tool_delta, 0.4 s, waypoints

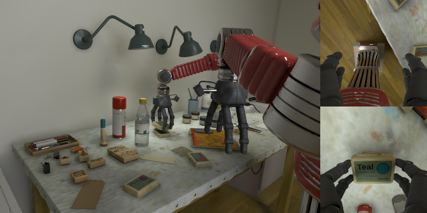R 25 350 1124, 0 100 0, 51 0 -86, 86, tips 18 -52 147, 18 50 146, -18 50 146, -18 -51 146. L 175 210 582, 0 100 0, -15 0 99, 126, tips 18 74 147, 18 -74 147, -18 -74 147, -18 74 147. Camera 401, 1 23 97, 100 -5 0

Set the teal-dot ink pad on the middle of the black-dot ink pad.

R495513512500500513485t500515500i500475498m500475498r500527498 L500500500500500500500
